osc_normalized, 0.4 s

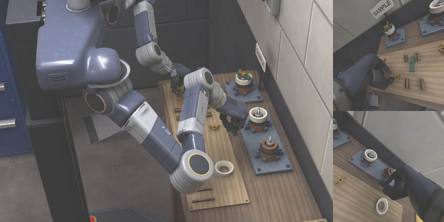R 452 -93 125, -1 0 -100, 100 1 -1, 3, tips 16 34 124, 17 60 126, 7 45 63, -10 43 56, -22 41 51. L 334 204 57, 1 -1 -100, -88 -47 -1, 3, tips 15 -33 124, 16 -59 125, 6 -43 74, -10 -40 66, -21 -39 59. Base. Camera 113 -1357 1299, 8 76 -64, 99 -14 -5

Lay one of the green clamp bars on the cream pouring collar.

[0.487, 0.486, -0.009, 0.000, -0.009, -0.016, 1.00, 0.000, 0.000, 0.000, 0.000, 0.000, 0.000, 0.000, 0.000, 0.000, 0.000, 0.000, 0.000, 0.000, 0.000, 0.000, -0.034, 0.042, -0.021, 0.002, 0.005, 0.017, 0.90, 0.000, 0.000, 0.000, 0.000, 0.000, 0.000, 0.000, 0.000, 0.000, 0.000, 0.000, 0.000, 0.000, 0.000, 0.000, 0.000, 0.000, 0.000]
